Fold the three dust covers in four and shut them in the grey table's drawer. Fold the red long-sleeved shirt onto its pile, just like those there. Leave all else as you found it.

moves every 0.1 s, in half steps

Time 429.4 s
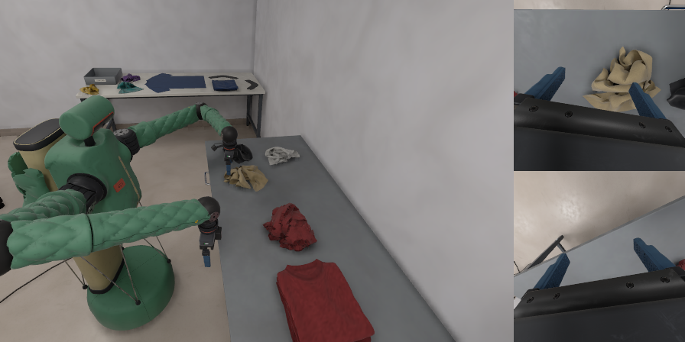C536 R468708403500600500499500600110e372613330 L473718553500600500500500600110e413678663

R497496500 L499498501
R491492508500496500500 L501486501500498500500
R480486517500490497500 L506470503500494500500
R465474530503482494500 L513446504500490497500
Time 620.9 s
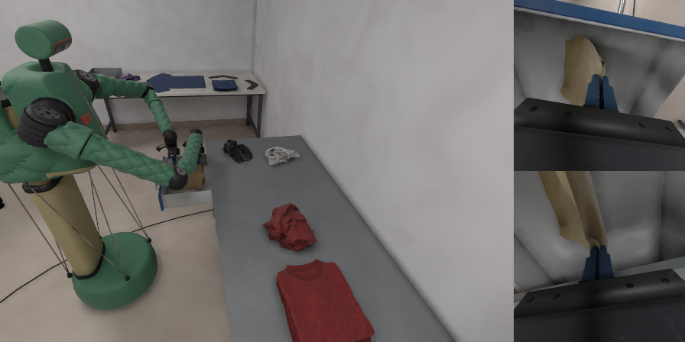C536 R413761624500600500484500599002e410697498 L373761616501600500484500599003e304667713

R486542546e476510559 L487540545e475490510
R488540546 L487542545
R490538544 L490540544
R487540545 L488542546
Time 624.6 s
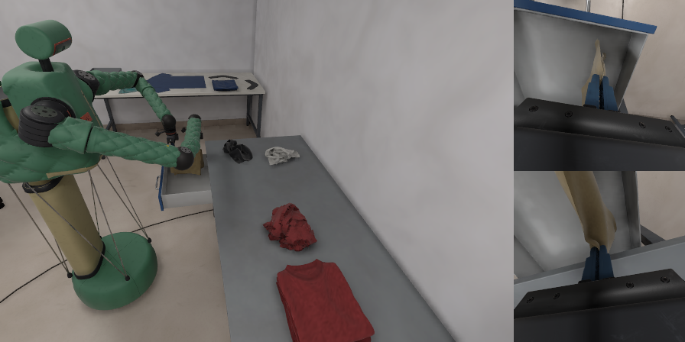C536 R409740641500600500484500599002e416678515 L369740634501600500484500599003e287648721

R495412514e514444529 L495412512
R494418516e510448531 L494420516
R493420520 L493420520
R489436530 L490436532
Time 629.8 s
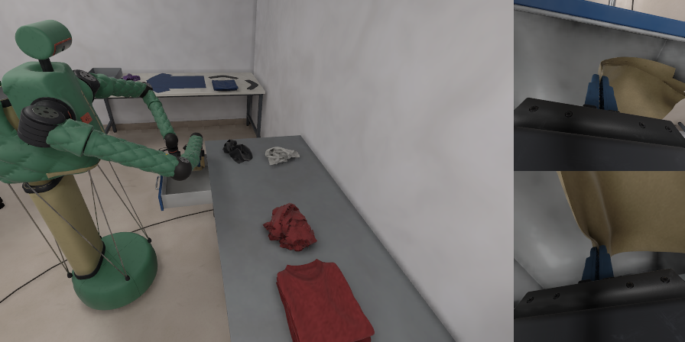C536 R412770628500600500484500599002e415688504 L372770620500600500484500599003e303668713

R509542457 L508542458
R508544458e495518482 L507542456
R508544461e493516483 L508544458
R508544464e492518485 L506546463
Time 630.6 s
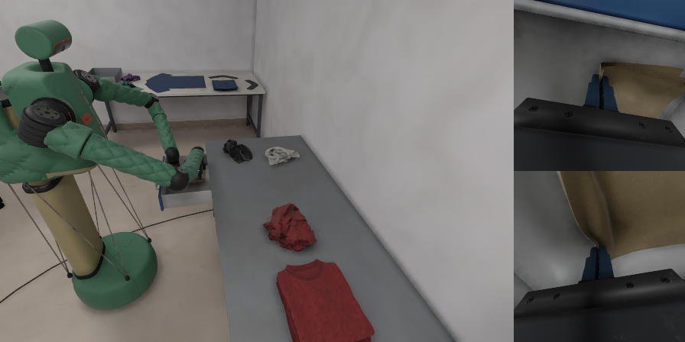C536 R415788614500600500484500599002e413695493 L375788606500600500484500599003e314683703

hold
R499496499
hold
R499498499500500500524 L500496497500500500523
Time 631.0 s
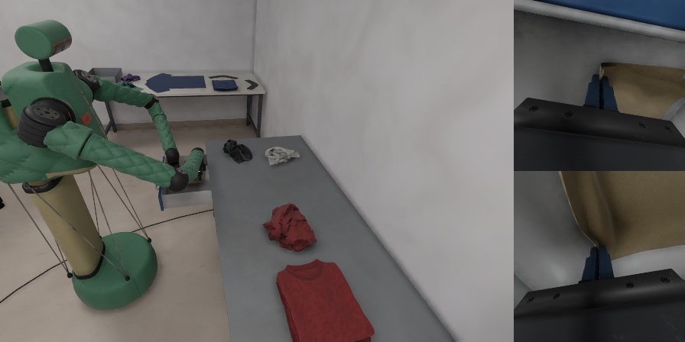C536 R415789613500600500484500599002e413695493 L375789606501600500484500599003e314683703

hold
R499496499
hold
hold
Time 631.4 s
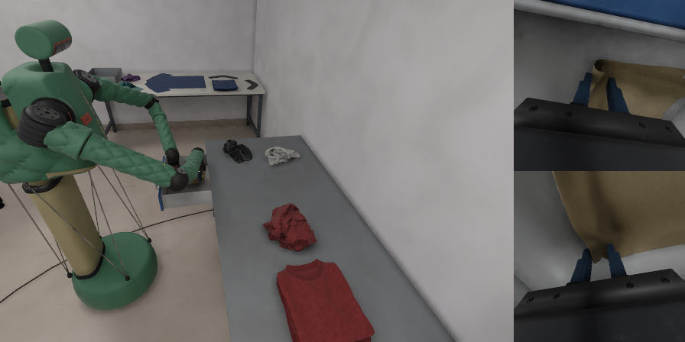C536 R415789613500600500484500599026e413695493 L376789605500600500484500599026e314683703

R499496499500500500497
hold
R499498499500500500509
R498496496 L498496496
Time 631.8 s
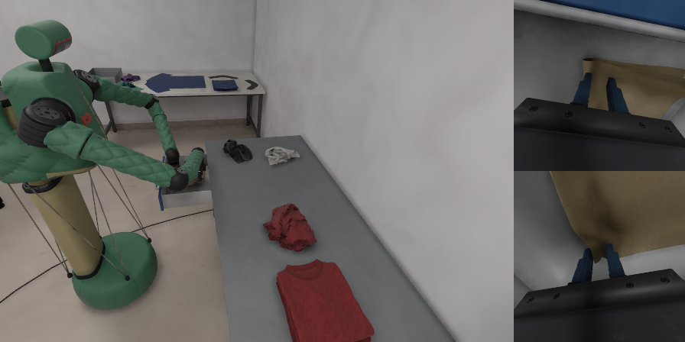C536 R415789613500600500484500599024e413695493 L376789605500600500484500599026e314683703

R503492479 L502492480e521502492
R508482461 L508484464
R511458451e520480459 L515460457
R512432454e526466459 L516436464
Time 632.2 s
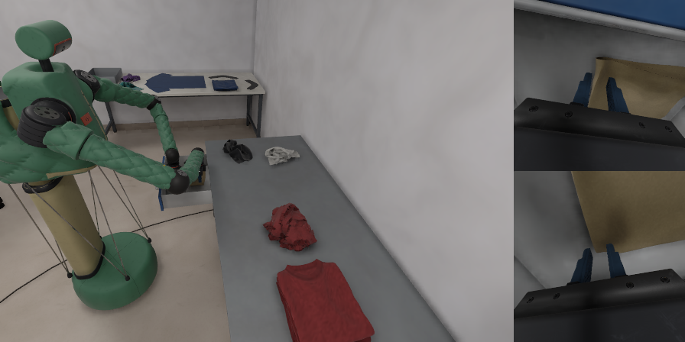C536 R417784606500600500484500599025e415693486 L378784599500600500484500599026e318684701

R511410464e529458464 L517414478
R506402476e525460474 L515408492
R507396480e526456477 L514402499
R506394481e524454479 L516398501
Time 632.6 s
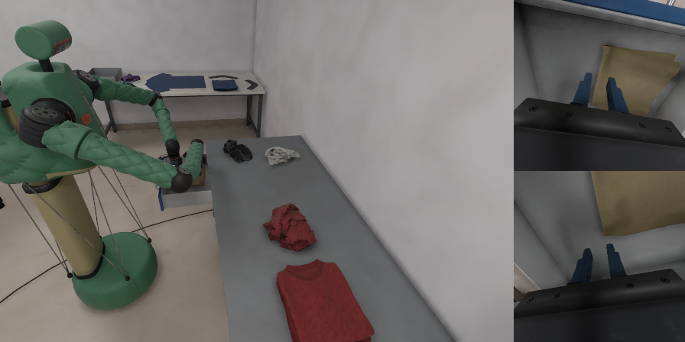C536 R419764601500600500484500599025e421684478 L381765598501600500484500599026e321678703

R509398478e523454480 L516404509
R511402475500500500504e521456479 L515412522501500501505
R527408470500498500500e521454473 L515418540500502500500
R538416464499494501508 L513422555500502500509
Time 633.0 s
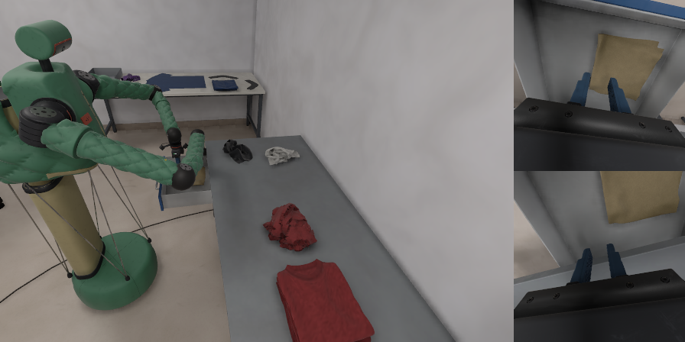C536 R423745596500600500482500598034e426674472 L385747604501600500485500599036e321668707

R547422459499490501500 L513424560500502500500
R553424456500490500504 L513426560501502501503
R558426453500490500500 L515422561
R558424453500490500504e514452464 L513424560500502500504
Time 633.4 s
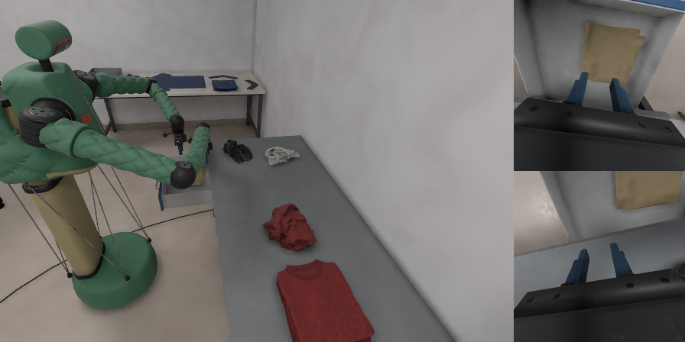C536 R434730587500600500476500597042e429664462 L388732617500600500486500599043e313657714

R558426453500490500500e512450465 L515422564500502500500
R554428457500490500500 L513428560500502500500
R545440465500492500500 L511438548
R532456473500494500500 L508456534500502500500
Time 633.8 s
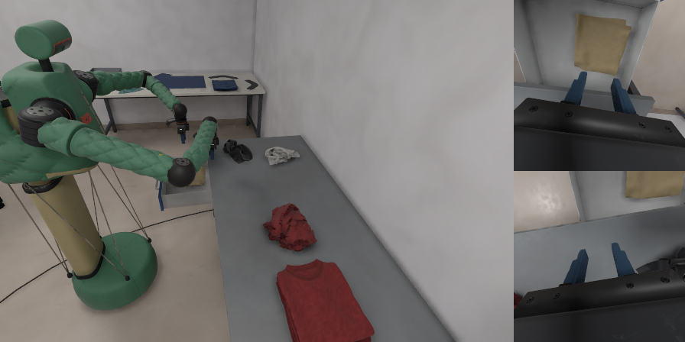C536 R444717579500600500469500595041e431655454 L390719628501600499487501599042e304648718

R517474483 L504474520
R504490493499498499503
hold
R499498499500500500500 L498498496
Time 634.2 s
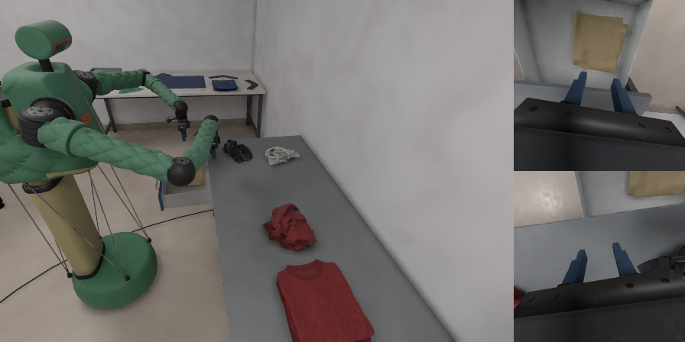C536 R446715578501600500468500595044e432653453 L391717630501600499488501599042e303646719

hold
hold
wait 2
R504492490502506504500 L511496497500494500500
R510488480506512508500 L527496497500490500500e532504491
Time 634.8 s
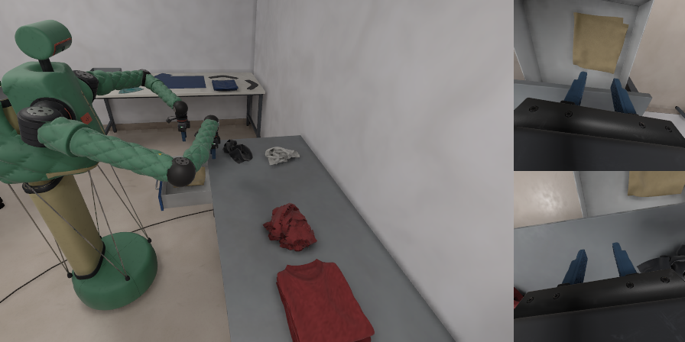C536 R446714578499600500470499595044e431653452 L392717630501600499487501599042e303646719

R519482466511518515500 L545494497501484501500e546508488
R523478456514524520500 L559492497503478500500e554510484
R527474452515526522500 L566492495501474499500e557514481
R524476455515526522500 L564494498500476500500
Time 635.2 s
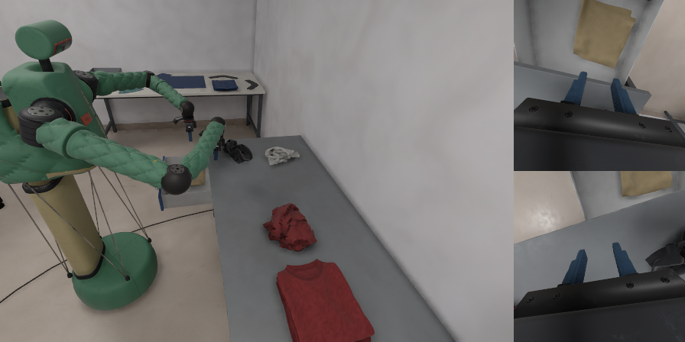C536 R451711571488599510485488598044e429655442 L403716630500600500473500596042e312647716

R525474458515526522500 L562494499500476500500
R526472456515528522500 L564492498500474500500
R526474456515526522500 L566492498500474497500
R527474455514526523500e484512461 L566494498500476497500
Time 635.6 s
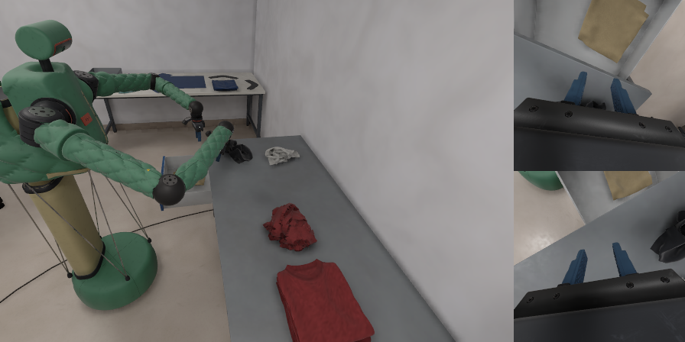C536 R457706562476594524506477597044e425658430 L416716630500600500456500590042e322650713

R529474456514526523500e484512464 L566494498501476499500
R527474457515526522500e484510464 L565492496500476500500
R529474456515526522500e481516464 L562492497500476500500
R529470456515528522503 L562494497501474499500
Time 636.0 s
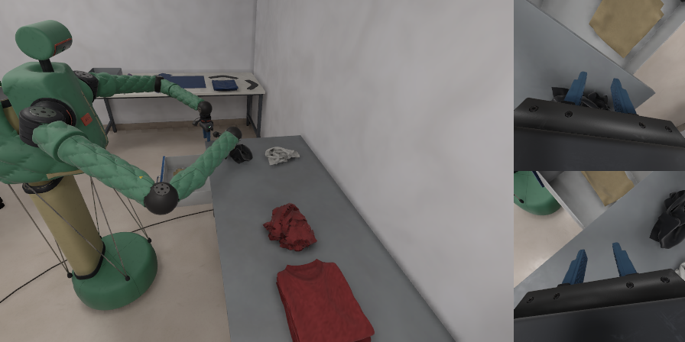C536 R462702554468587537525471592044e421660420 L428715629500600500443500582042e331651708

R529472456515528522500 L562496497501474499500e558508468
R529474456515526522500 L561498498501476499500e555508469
R529472459515524522500 L556500497500476500500e553510467
R529472456514526523500 L555506495500476500503
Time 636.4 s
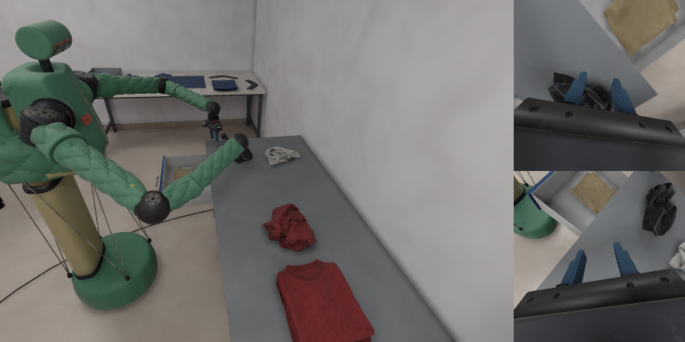C536 R469696545463576554549467580047e416662412 L443715629500600500428500569042e340652703

R532472456514528523500 L552512496500476497500
R532472456514526520500 L548516494500476497500
R530472457515526522500 L545520495500476500500
R532470456515528522500 L545522495500476500500
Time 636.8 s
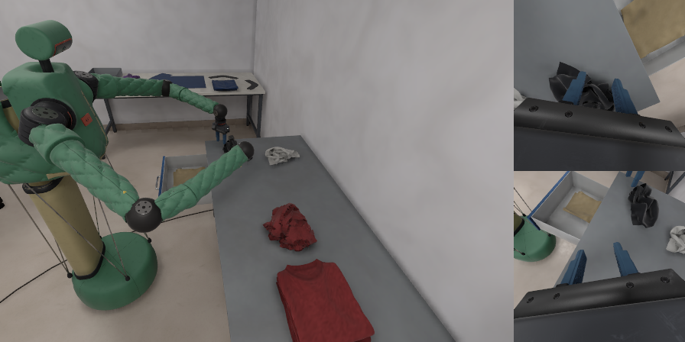C536 R476690536464564568568469566047e411664404 L453719628500600500417500556045e347656698

R532472456515528522500 L544524496501474499500
R532470459515526522500 L542522495501476499500
R532472459515526522500e486508485 L542522495500476500503e542516462
R534470458515526522500 L544522496499476499500e543514461
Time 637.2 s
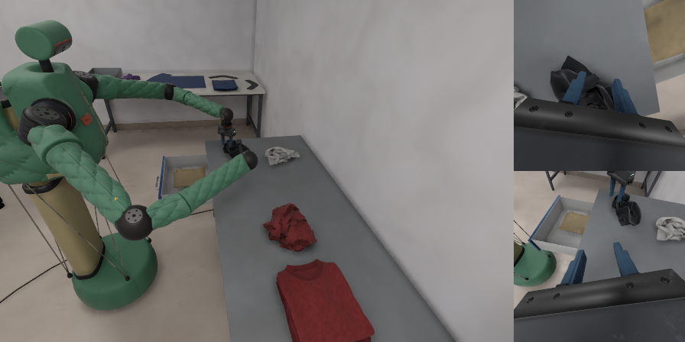C536 R483685527469551580584475548047e406666397 L463724627500600500409500541045e354659692

R534470456515526522500 L544522496500474497500
R533472457515526522500 L544524496501474499500
R533470457514528520500 L542524498500476500500
R534470456515528522503 L542522498500476500500
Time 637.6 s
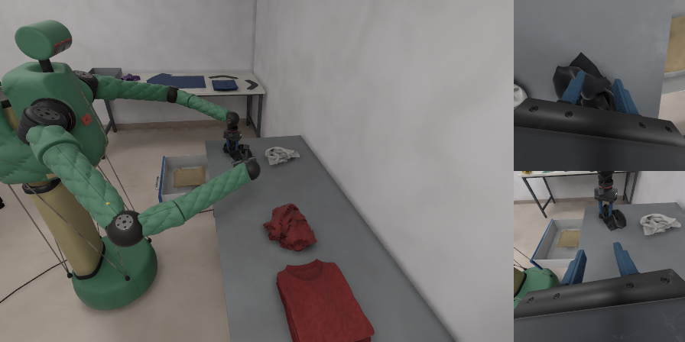C536 R489681519477539589593483532047e401667391 L471729626500600500403500525048e360661686

R533472457515526522500 L541522496500476497500
R533472457514524520500 L541520496500476497500
R526476467511520518500 L534516498501480499500
R519480476508516512500 L525510499500486500500
